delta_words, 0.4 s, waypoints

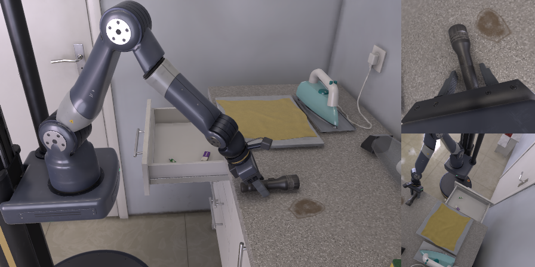R 179 652 788, 55 83 6, 9 1 -100, 55. Camera 821, 0 52 85, 100 -1 0

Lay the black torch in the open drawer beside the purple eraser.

R right 0 tipaway 0 close 54
